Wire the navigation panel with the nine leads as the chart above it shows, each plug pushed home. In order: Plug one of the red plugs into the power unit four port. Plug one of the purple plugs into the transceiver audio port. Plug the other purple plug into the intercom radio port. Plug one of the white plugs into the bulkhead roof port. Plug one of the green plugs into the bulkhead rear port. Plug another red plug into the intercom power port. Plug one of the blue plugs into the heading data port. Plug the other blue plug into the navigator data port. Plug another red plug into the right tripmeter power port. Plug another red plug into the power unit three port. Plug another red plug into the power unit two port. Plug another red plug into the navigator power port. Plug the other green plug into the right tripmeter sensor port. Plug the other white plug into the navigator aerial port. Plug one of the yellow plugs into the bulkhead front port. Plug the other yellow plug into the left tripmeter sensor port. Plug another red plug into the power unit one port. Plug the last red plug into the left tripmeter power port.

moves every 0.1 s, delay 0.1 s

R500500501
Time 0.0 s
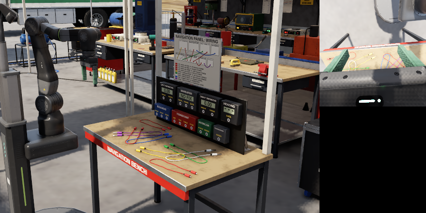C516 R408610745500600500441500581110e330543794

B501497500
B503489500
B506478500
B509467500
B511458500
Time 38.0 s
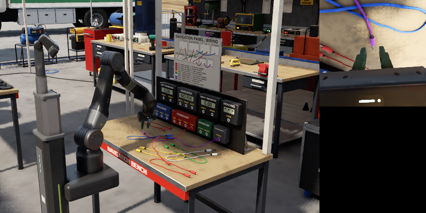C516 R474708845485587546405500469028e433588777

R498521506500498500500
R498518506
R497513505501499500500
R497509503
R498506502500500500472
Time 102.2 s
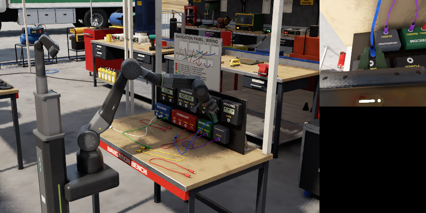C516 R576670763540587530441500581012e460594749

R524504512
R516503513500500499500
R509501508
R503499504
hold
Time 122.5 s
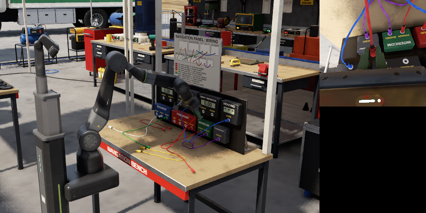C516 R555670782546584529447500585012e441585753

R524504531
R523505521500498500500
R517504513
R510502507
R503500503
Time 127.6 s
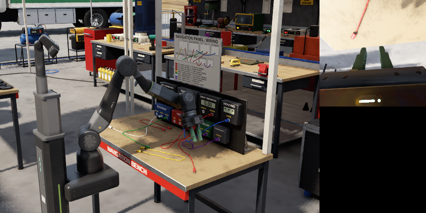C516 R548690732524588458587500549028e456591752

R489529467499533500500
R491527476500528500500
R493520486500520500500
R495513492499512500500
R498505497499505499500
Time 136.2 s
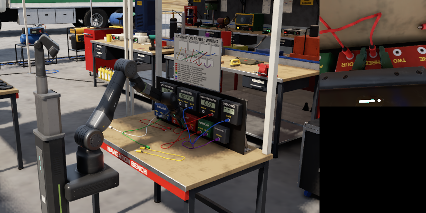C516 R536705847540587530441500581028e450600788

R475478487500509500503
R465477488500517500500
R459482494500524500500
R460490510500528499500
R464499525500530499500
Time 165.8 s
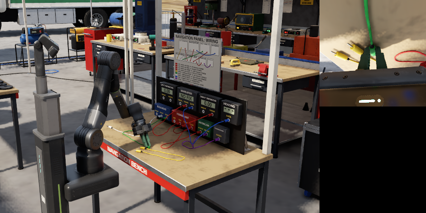C516 R480718790532586461577500564012e428588781

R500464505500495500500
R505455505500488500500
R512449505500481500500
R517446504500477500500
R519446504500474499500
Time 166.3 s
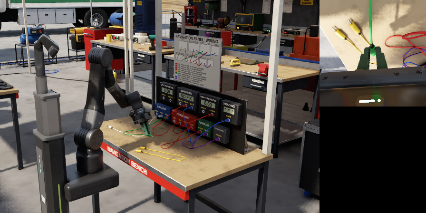C516 R483698792538587467565500576013e418581765

R521448504500473499500
R524452504500473500500
R533463505500473500500
R542476507499472499500
R550488508499472499500
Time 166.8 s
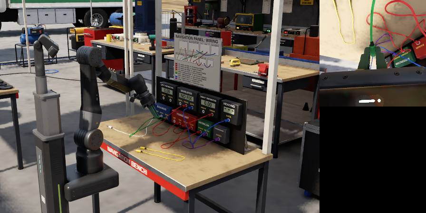C516 R496672795549587490521499598012e408577747

R555496508500472500500
R557500508500473500500
R557501508500473499500
R556501508500473499500
R554501509500474500500
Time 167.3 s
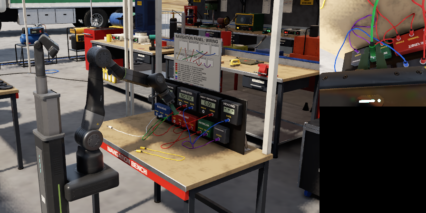C516 R525669799547587515470500595012e422579754

R549502512500479500500
R543504515500485499500
R534505517500492499500
R526505517
R516503512
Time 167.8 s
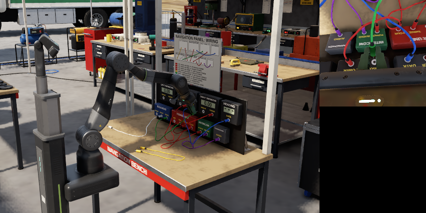C516 R550671806540587530441500581012e443587762

R509501507
R504499503
hold
R499500500
hold
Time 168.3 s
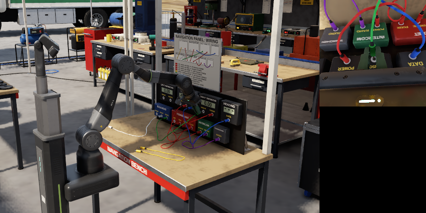C516 R555672810540587530441500580012e448590765

hold
hold
R498499500
hold
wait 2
R500498500496500505500
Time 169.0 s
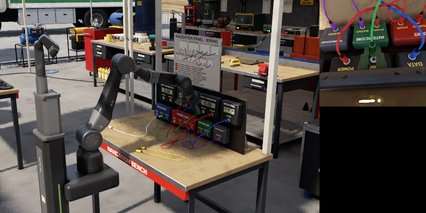C516 R555672810540587530441500580012e448590765

R501498501492500510500
R502498502490500514500
R501498502490499514500
R503498502493499510500
R504499503497500504500
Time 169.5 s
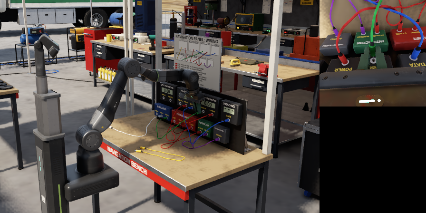C516 R556672811522596516440500580012e456596770

R505499503
R505499504501500498500
R507499505505500494500
R508499507507500490500
R509498507506500492500
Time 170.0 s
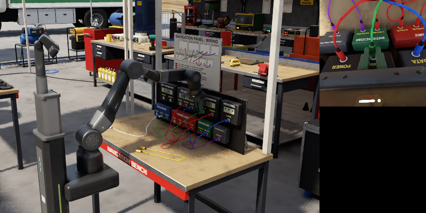C516 R559672813524595519440500580012e459598772

R511498509504500494500
R511499509
R507500506
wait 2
R503499503
R500499500502500497517
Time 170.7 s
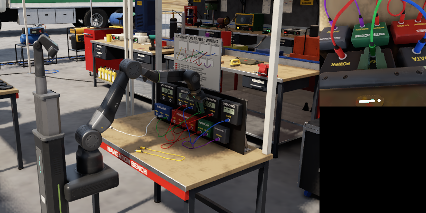C516 R561671814528594521440500580012e459598772

hold
hold
R500499501
R499499500
hold
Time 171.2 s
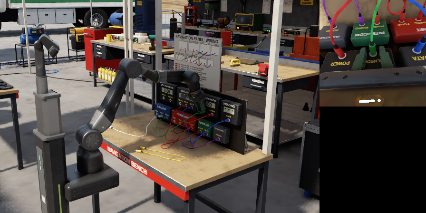C516 R561671814530593522440500580029e458597771

R498498499
R496495497
R492490495
R481485490500498500500
R470483488501495500497
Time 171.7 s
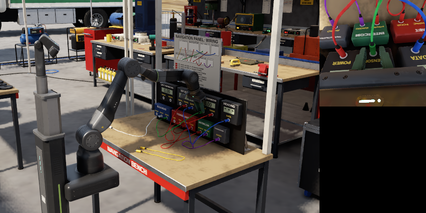C516 R559669813531592523440500580029e455595770

R458487490501490499500
R449496496500487499500
R444504508500485500500
R443510519501484500500
R444514526501484500500
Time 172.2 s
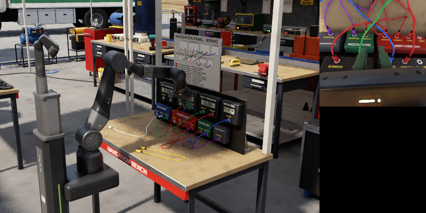C516 R537665811527592529426500568026e438585762

R444515527501484500500
R445515528501484500500
R445515528501484500500
R444515529501483500500
R444515528502483500500
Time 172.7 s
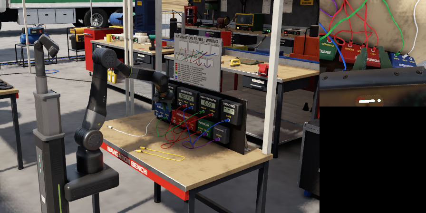C516 R507674826518591537410500543026e425581760

R444514528502484500500
R444515528501484500500
R445515528501484500500
R445515528502484500500
R444515528502484501500
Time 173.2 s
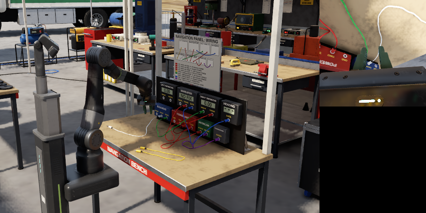C516 R477682841507590543401501514026e417580761

R444515528502483501500
R445515527501483501500
R446515527502484501500
R446515527502484501500
R446514527502484501500
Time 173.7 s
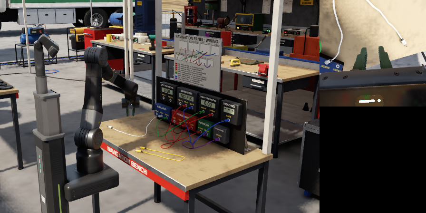C516 R447691856493589545401500483026e413581767

R448515526501485501500
R451516525501485501500
R460519522501486501500
R472522518501488501500
R485519512501492501500
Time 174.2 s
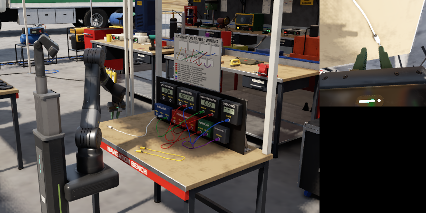C516 R421700870480588543410500457026e409585780

R493513506501495501500
R498506502501498500500
hold
hold
hold
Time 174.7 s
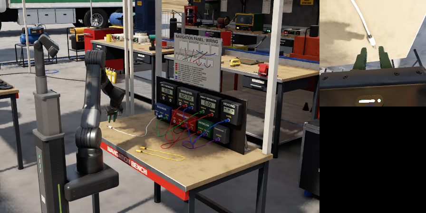C516 R417706873476588542414500450026e409588787

hold
hold
R501499499
hold
R501499499
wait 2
R499505501501496501500
R498512503501491501500
R498519506501488501500
R497521506502487501500
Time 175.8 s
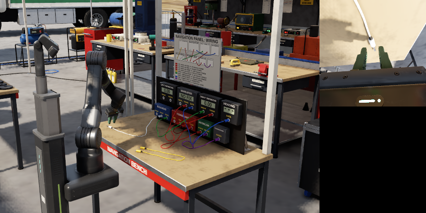C516 R416710875471587540418500442026e410589790

R497518506501490501500
R497513504
R497508502
R497505501501500500474
R499503500
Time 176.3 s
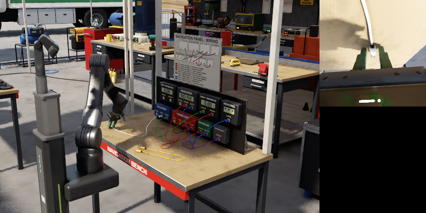C516 R415718877466586538425500433026e413595799

hold
hold
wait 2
R500498499
R501493498
R502485496
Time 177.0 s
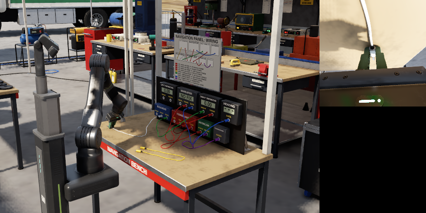C516 R415719878466586538426500433012e413595800

R506473494500502500500
R511462492500506500500
R518454491500512500500
R524450491500518500500
R527447491500523500500
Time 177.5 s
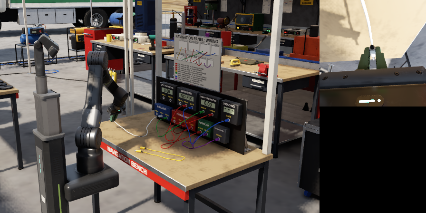C516 R420703875470586541420500441012e412588787

R529448491500525500500
R534452489500526500500
R539460487499526500500
R546472485499526499500
R553484483500526499500
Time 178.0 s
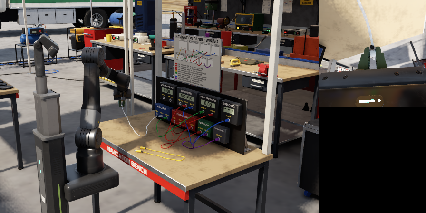C516 R437677869490586550402499482012e409580766

R557492480500527500500
R560495478500527500500
R560496478500526499500
R560496478500526499500
R560496478500526499500
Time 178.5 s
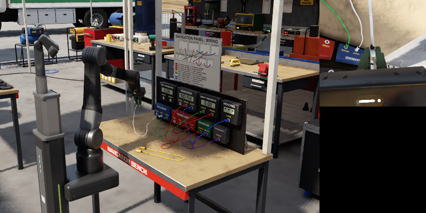C516 R467672859515586548405499530012e412579762

R561497478499526500500
R560497478499526500500
R558497479500525499500
R553499487500521499500
R548503497500515500500
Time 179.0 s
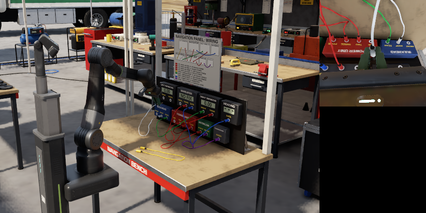C516 R499669847535587536429500571012e420581766

R539506508500508500500
R529506513500503499500
R519504512
R510502508
R504500503500500500500
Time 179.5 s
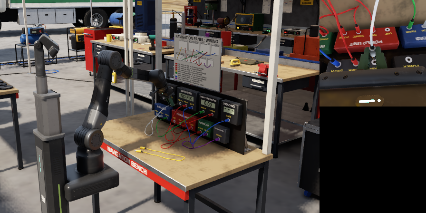C516 R518672851540587530440500580012e431587776

hold
hold
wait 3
R498499500
hold
hold
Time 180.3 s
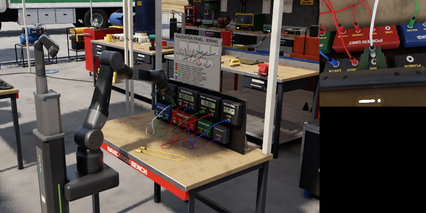C516 R519672852540587530440500580012e431587777

hold
R503500501
R506500503501500499500
R508500505
R507498505
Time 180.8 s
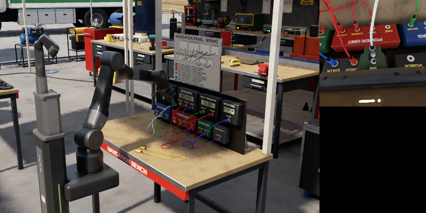C516 R521672853541586530440500580012e432588778

R509499506
R511499507
R512499508
R513500509
R512500509
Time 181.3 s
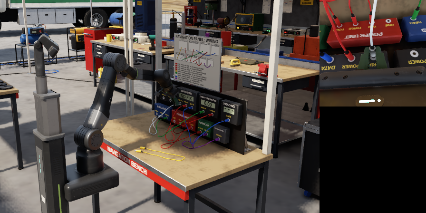C516 R526672857540587530440500580012e436591782

R513500509
R509500506
hold
hold
R503499502
R500499500501500499516
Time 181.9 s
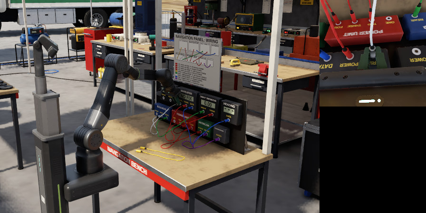C516 R528672858540587529441500580012e438593784

R499499499
hold
hold
R499498498
R496494496
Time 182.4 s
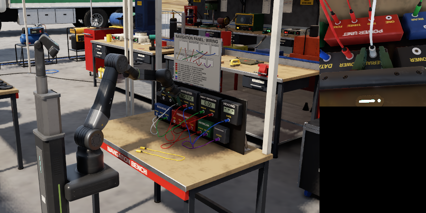C516 R528672858540587530441500580028e438592783

R492490493500499499500
R485486485500495499500
R478484477500489500500
R472489465500480501500
R469498457500472501500
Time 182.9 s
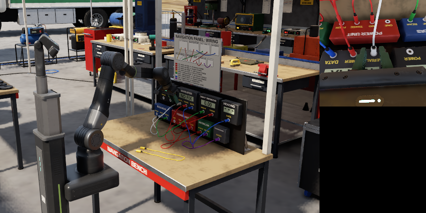C516 R522667852538586533434500575028e432587776

R469508452500468500500
R469516450500465500500
R470522449500464501500
R470524448499464501500
R471525448499465500500
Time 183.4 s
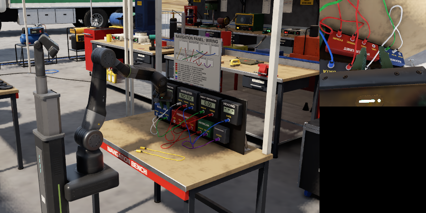C516 R505672827513586549403500526028e424580758

R471525448500465500500
R471525447500464501500
R471526446499464501500
R471526446499464500500
R471526446499464500500
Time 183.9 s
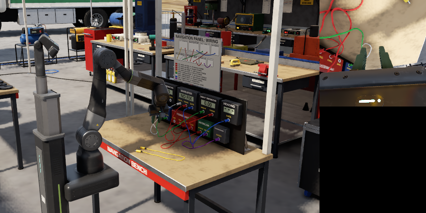C516 R490685799481586547407501462028e427580752

R472525447499465501500
R474526451499467501500
R477527463499470500500
R481527476499474500500
R486522488499482500500
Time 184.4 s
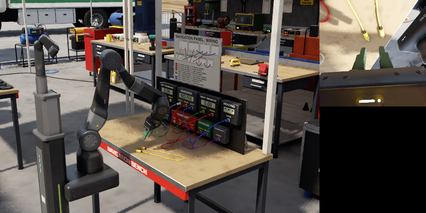C516 R476699774458586528446501416028e435582751

R492515496499489500500
R495507500
R498502500499498500500
hold
R500500500
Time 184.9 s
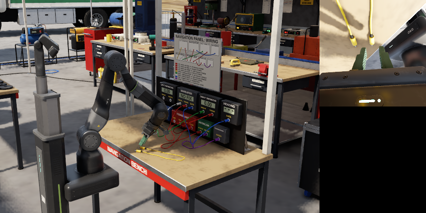C516 R472706771453586518463500407028e440584754

hold
hold
hold
R500500501
hold
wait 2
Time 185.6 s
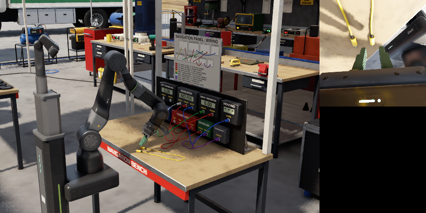C516 R472707771453587518464500407028e440584754

R497506500500501500500
R495513501500502500500
R493519503500502500500
R493520503500502500500
R493518503500502500500
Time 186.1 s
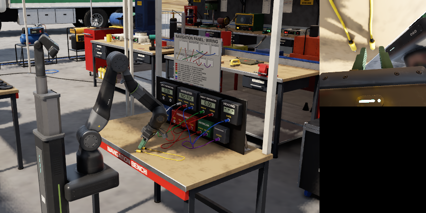C516 R470713772453586519461500408028e443586756

R494513502
R495509501
R496506501500500500472
R497503501
hold
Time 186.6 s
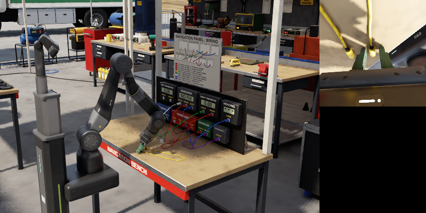C516 R468719773454586520460500408028e447588758

hold
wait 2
R500499500
R501494499
R502487499
R504475502500503500500
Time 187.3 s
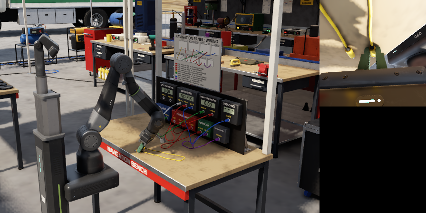C516 R468718773454586520460500408012e447588758

R506467509500506500500
R504463522500513500500
R502463535501519500500
R500464545501524500500
R500467551500526500500
